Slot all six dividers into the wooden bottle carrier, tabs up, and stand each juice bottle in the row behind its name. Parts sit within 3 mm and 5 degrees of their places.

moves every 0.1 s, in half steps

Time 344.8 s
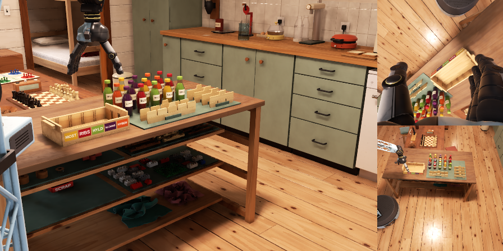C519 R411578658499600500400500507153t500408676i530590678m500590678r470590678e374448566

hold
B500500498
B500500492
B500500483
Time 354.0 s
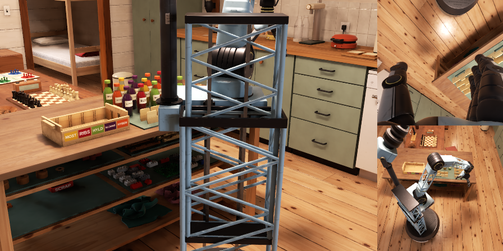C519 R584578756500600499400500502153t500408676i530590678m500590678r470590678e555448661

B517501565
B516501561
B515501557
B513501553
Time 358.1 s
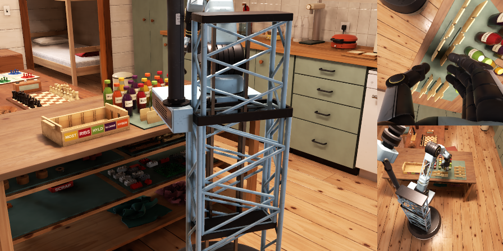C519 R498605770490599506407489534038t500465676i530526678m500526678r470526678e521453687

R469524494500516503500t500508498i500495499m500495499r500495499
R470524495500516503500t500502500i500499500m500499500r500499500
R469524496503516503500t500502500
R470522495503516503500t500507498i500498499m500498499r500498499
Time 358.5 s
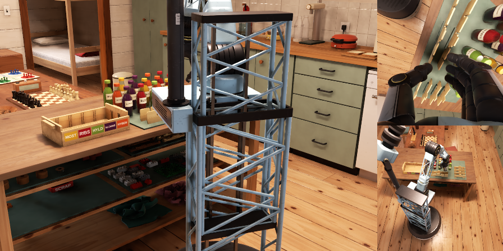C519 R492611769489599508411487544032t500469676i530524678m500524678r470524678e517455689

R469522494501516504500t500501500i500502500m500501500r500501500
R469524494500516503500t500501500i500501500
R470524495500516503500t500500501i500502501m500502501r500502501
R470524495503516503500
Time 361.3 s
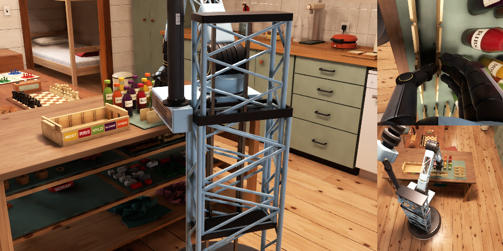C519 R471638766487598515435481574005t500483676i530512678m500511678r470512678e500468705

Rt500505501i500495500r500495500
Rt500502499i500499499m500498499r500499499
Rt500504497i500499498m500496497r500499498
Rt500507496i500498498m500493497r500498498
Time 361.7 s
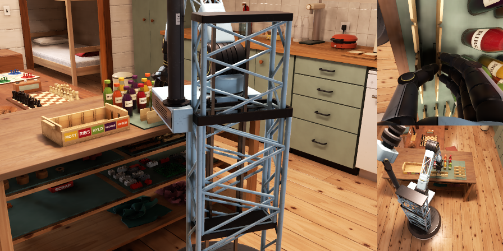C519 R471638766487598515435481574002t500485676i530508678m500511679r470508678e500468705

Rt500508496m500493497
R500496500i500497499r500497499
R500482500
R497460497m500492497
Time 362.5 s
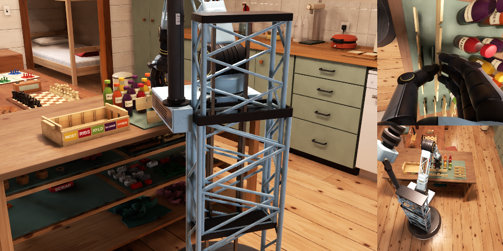C519 R466622761487598515435480573000t500487675i530505676m500511679r470505676e499458690

R424442440
R414464433
R408484430
R407496429
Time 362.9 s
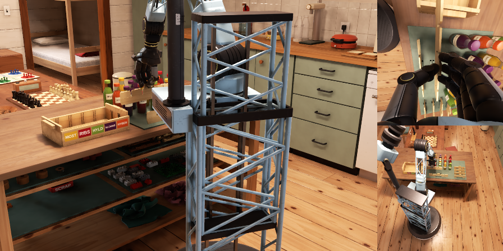C519 R449613748487598515435480574000t500487675i530505676m500511679r470505676e492454675

R405500427
R408500427
R408500427
R408500427
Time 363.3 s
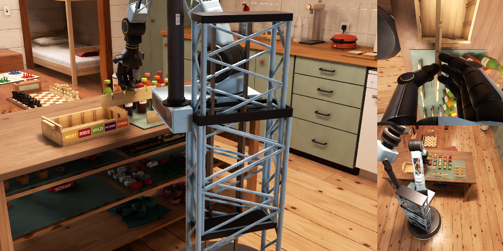C519 R430613733488598515435481574000t500487675i530505676m500511679r470505676e482454666

R405500427
R407498429500500503500
R407498429e452510452
R410500429e450514451
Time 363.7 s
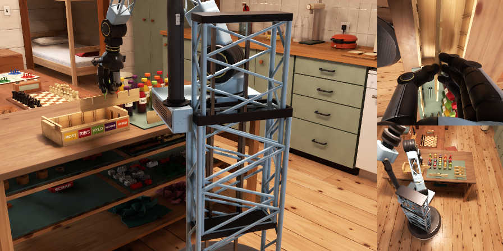C519 R411613719487598515435480574000t500487675i530505676m500511679r470505676e473456657

R410500429e453516454
R417500433e460516458
R429498446e468514467
R449498461e476512478
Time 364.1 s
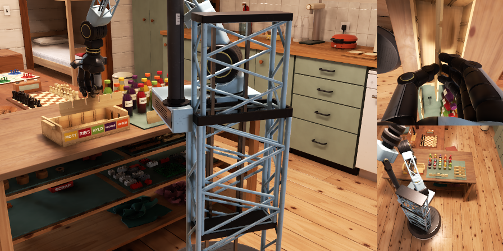C519 R393613705487598515435480574000t500487675i530505676m500511679r470505676e464459648

R475500480e487506490
R492498494t500506498m500491496e497502497
Re501500501
hold
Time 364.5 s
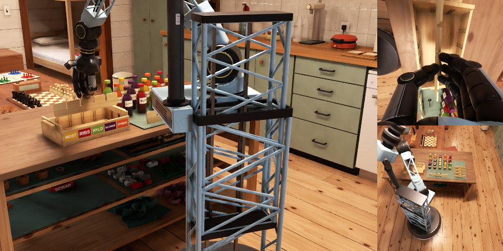C519 R390613702487598515435480574000t500487675i530505676m500510679r470505676e463460646

R501502499
R503512500
R504522502
R504528502
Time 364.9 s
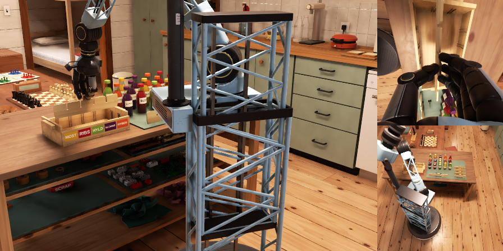C519 R390616702487598515435480574000t500487675i530505676m500510679r470505676e462461647

R506530500503500500500
R503530500
R501530499
R500530500
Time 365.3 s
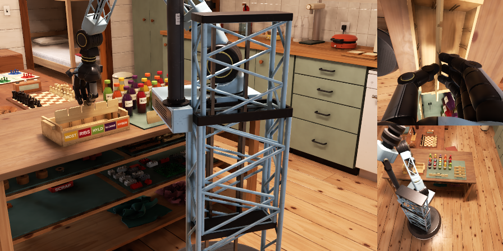C519 R391622702487598516435479573000t500487675i530505676m500510679r470505676e458463648

R501532499
R500534500
R501534501
R500540500
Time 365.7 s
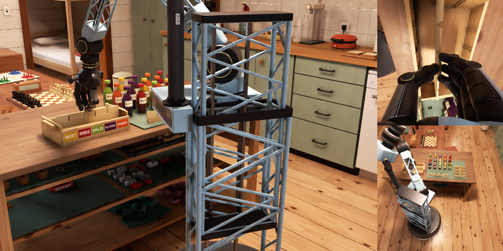C519 R391629703487598516435479573000t500487675i530505676m500511679r470505676e454467650

R499546496
R497546497
R499538499
R499520499
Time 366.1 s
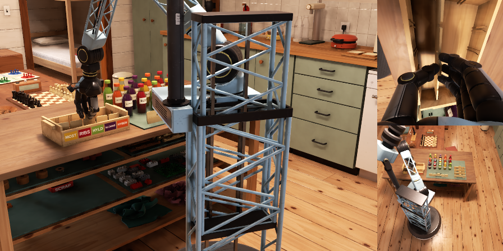C519 R391638703487598516435479573000t500487675i530505676m500511679r470505676e449472653

hold
R501500499
hold
hold
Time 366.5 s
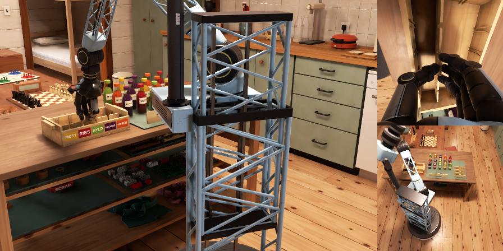C519 R391638702487598516435479573000t500487675i530505676m500511679r470505676e448472653

Rt500505498m500490496
Rt500502499m500495498
R500502500t500501500m500499500
Rt500499500i500501500m500501500r500501500
hold
R501490501t500498500i500502500m500501499r500502500
R501468501t500498500i500502500r500502500
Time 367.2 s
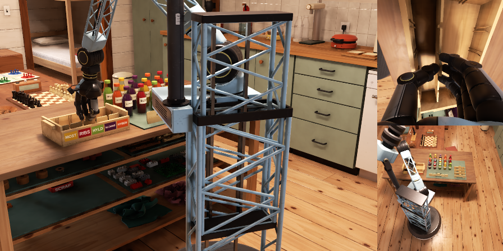C519 R391638702487598516435479573004t500486675i530505676m500513679r470505676e448472653

R515450510t500494500i500506501m500505500r500506501
R542444524t500491500i500512501m500509500r500512501
R568458543t500488501i500516502m500511500r500516502
R585478551t500490500i500514501m500509499r500514501
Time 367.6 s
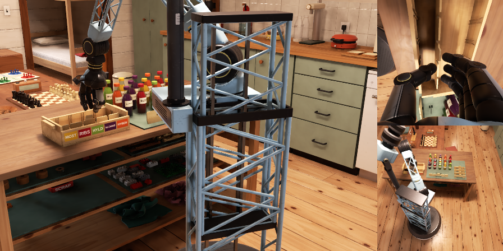C519 R398628707486598516435479573018t500478675i530516677m500520678r470516677e458465654

R595496556499500499500t500494501i500510501m500506500r500510501
R596500557t500497500
R596500557
R595500556
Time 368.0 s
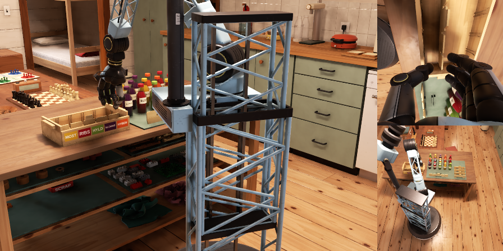C519 R418628718487598516435479573030t500473676i530525678m500525678r470525678e469461665

R595500556
R595498556
R594500554
R592500553e551494539
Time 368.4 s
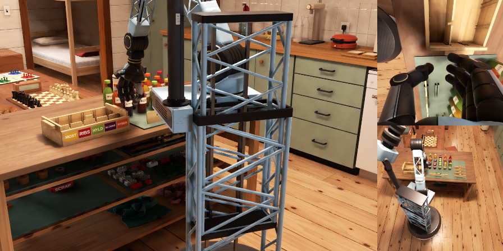C519 R437628730487598516435479573030t500472676i530525678m500525678r470525678e481458675

R591500554e545496532
R591500552e543496531
R591500554499500499500e550498535
R591500554e556500538
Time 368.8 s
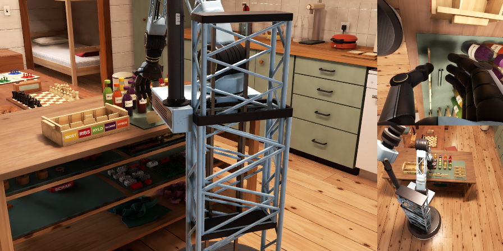C519 R455628741487598515435480573030t500472676i530525678m500525678r470525678e491457683

R591500554e559500538
R592498553
R587500550
R570500541
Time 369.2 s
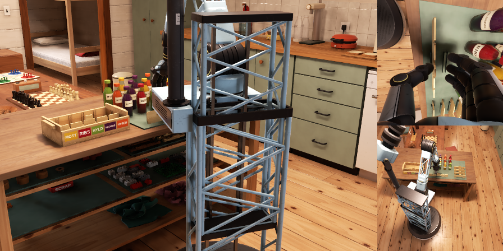C519 R474627751487598515435480573030t500472676i530525678m500525678r470525678e504458690

R549500528
R525500515
hold
R500500500
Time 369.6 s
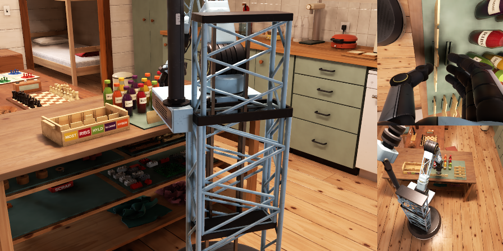C519 R480628755487598515435480573030t500472676i530525678m500525678r470525678e509458693

hold
R501502499t500502500i500498500m500497500r500498500
R500514500t500505500i500495500m500495500r500495500
R500528500m500494500
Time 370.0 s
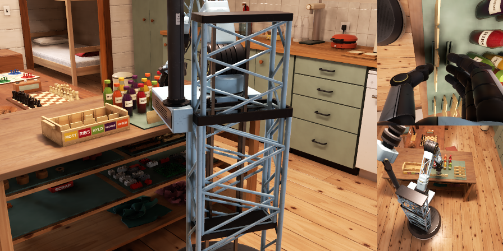C519 R480629755487598515435480573027t500474676i530524678m500524678r470524678e508459694

R500540500t500505500i500495500m500494500r500495500
R500542500t500505500i500495500m500494500r500495500
R500534500t500504500i500495500m500494500r500495500
R500522500t500504500i500495500m500494500r500495500
